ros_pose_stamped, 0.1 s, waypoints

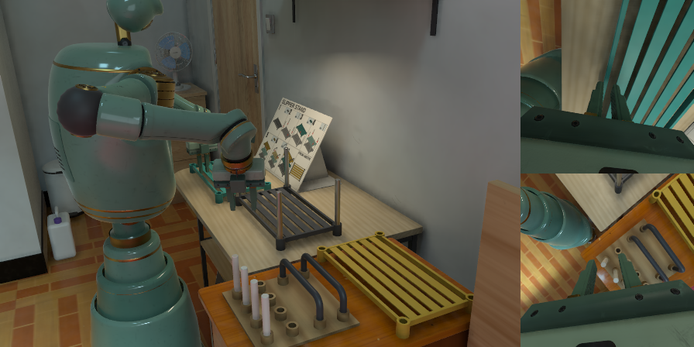R 185 -463 248, 18 29 -94, 86 -51 1, 38. L 360 283 68, 0 -1 -100, 100 -8 1, 14. Base. Camera -236 -1413 714, 41 84 -35, 89 -46 -5
right_pose: {position: {x: 0.1853, y: -0.4631, z: 0.2476}, orientation: {x: -0.855, y: -0.488, z: -0.153, w: 0.084}}
right_gripper: {position: 0.0378}
left_pose: {position: {x: 0.3598, y: 0.2831, z: 0.0677}, orientation: {x: 0.735, y: 0.678, z: 0.000, w: 0.004}}
left_gripper: {position: 0.0139}
base: {forward: 0.0000, left: 0.0000, turn_left: 0.000}

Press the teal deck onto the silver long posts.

right_pose: {position: {x: 0.1707, y: -0.4611, z: 0.2447}, orientation: {x: -0.841, y: -0.509, z: -0.156, w: 0.093}}
left_pose: {position: {x: 0.3601, y: 0.2832, z: 0.0677}, orientation: {x: 0.735, y: 0.678, z: 0.001, w: 0.005}}
base: {forward: -0.0001, left: -0.0002, turn_left: 0.000}
